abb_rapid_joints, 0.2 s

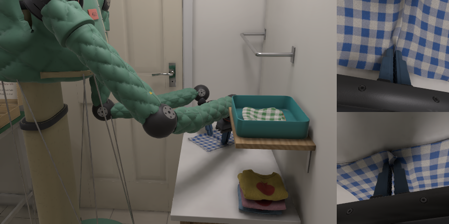R joints 42 13 -71 78 56 -80 -69, 698 112 796, -13 18 -97, -81 -59 0, 6. L joints -2 -7 9 105 15 -91 117, 629 204 797, 24 -33 -91, -81 -58 0, 3. Torso joints 914. Base. Camera 585 -1347 1477, -10 93 -34, 99 10 -2
T_ROB_R: MoveAbsJ [42.2,13.5,-70.7,78.0,55.7,-79.5,-69.1], vmax, fine, tool0;
T_ROB_R: g_MoveTo 6.0;
T_ROB_L: MoveAbsJ [-2.3,-7.0,9.2,105.3,15.1,-90.7,117.1], vmax, fine, tool0;
T_ROB_L: g_MoveTo 2.7;
Set_torso [914.3];
Set_base [0.0,0.0,0.0];

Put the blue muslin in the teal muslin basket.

T_ROB_R: MoveAbsJ [42.1,13.5,-70.8,77.8,55.6,-79.3,-69.0], vmax, fine, tool0;
T_ROB_R: g_MoveTo 1.1;
T_ROB_L: MoveAbsJ [-2.5,-7.1,9.4,105.2,14.9,-90.4,117.3], vmax, fine, tool0;
T_ROB_L: g_MoveTo 0.0;
